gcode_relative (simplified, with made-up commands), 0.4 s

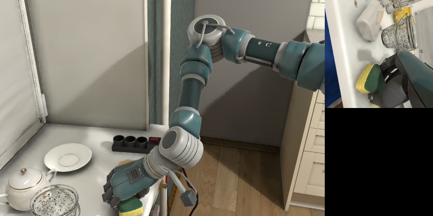R 506 -357 22, -5 -46 -89, 100 -9 -1, 33, tips 16 21 124, 21 69 126, 4 70 125, -13 66 122, -27 66 109. Camera 745 248 650, -42 -76 -50, -88 48 1

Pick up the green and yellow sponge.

G91 G1 X-12.2 Y-12.5 Z22.4 A0.1 B0.2 C-3.8 S21.3
M100 (thumb) -0.9 -2.0 0.7
M100 (little) -0.8 -2.0 0.0
